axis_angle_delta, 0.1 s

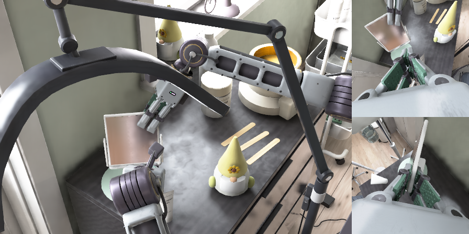R 771 -117 201, 26 56 -78, 65 -70 -29, 8. L 631 45 241, 39 -63 -67, -87 -50 -4, 0. Camera 161 559 1064, 44 -58 -68, -80 -59 -2

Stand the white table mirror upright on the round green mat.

right position: -0.1 1.1 -0.4; rotation: 0.06 -0.12 0.99 3.7; gripper: 0.0
left position: 3.1 -2.7 -3.3; rotation: 0.19 0.25 0.95 8.2
